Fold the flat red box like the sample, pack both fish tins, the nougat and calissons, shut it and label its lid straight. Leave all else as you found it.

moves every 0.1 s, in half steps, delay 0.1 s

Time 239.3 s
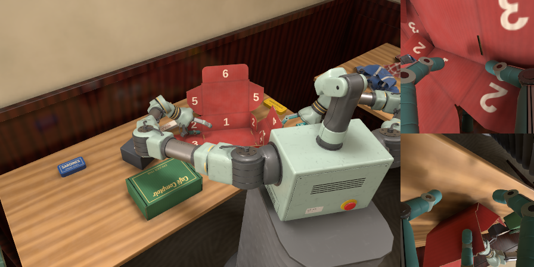C542 R595733512444583491435450443085t500449646i544525647m456525647e695685497 L501741535574563524444578471074t500538645i540477647m457475647e456688452

R455504491505502525500 L504514477526542509500t500522502m503500500
R454506490512504523500m500501500 L504512477526542509500t500524502m503501500
R451508487512506523500e490534497 L504514477526540509500t500526502
R445506488512506523500 L504514483518528507500t500527501
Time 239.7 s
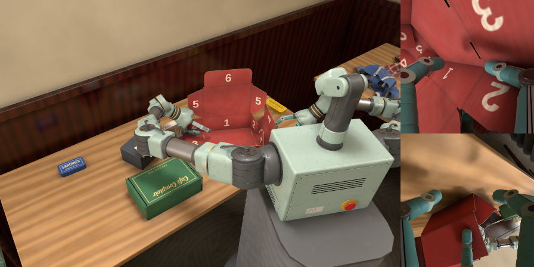C542 R588734510433574494442443442085t500449646i544525647m456525647e695692496 L502741532576563516437577497071t500538645i540477647m460476647e457688454

R435504487505502522500m497503501 L503514487509516505500t500528501
R428500486503500515500 Lt500529501
R425494487504500508500m497504501 Lt500530500m501499500
R425490487512500502500 Lt500531500
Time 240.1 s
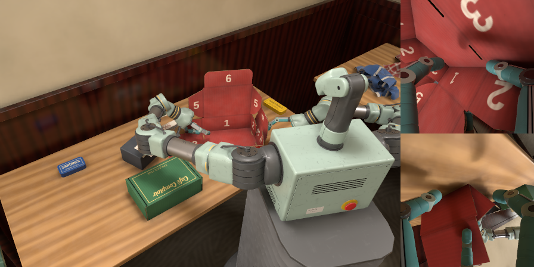C542 R578734509424565499449438441084t500449646i544525647m457524646e692698497 L502741531576563513435575511072t500540645i540477647m460478647e457688455

R425492484518502500500m496504500 Lt500531500
R426494485526504501500 Lt500531500m500499500
R428498486528506500500m487506502e426526529 Lt500531500
R444498495524508499500m482507503
